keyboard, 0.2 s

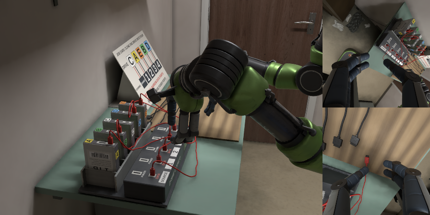R 147 604 1236, 4 100 5, 96 -5 26, 32, tips 0 -26 146, 12 24 147, -12 24 147. L 26 367 672, -19 92 33, -30 -38 88, 32, tips 0 25 146, 12 -24 147, -12 -23 147. Base. Camera 690, -1 43 90, 100 2 0

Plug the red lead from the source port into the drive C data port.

R> a17 f6 s1 q6 x1
